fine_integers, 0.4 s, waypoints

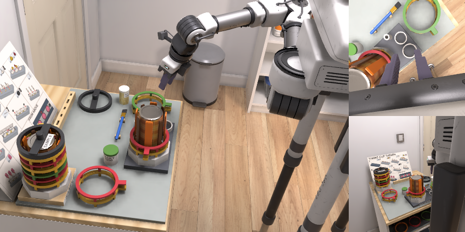R 575 -205 218, 26 -13 -96, -48 -88 -1, 29. Base. Camera 512 894 1005, 2 -77 -64, -99 -9 8
57492,-20519,21782,29508,-7506,4486,2903,0,0,0

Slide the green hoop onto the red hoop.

56369,-28241,20295,30818,-1918,4766,2903,2,2,0
